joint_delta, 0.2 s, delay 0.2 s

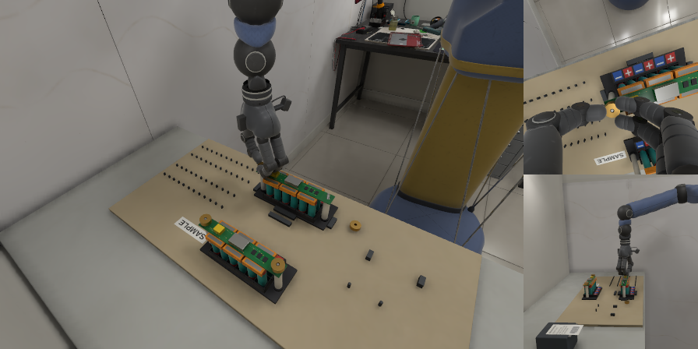R joints 107 65 -119 98 -76 5 63, 714 -563 103, 0 0 -100, 51 86 0, 12, tips 0 -18 158, 15 16 160, -15 17 161. Torso joints 700. Base. Camera 1147 -312 529, -64 -37 -67, -46 88 -5

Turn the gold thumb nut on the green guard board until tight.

R474505536501487489945488t500505498i500496498m500494497 T502 B500500500
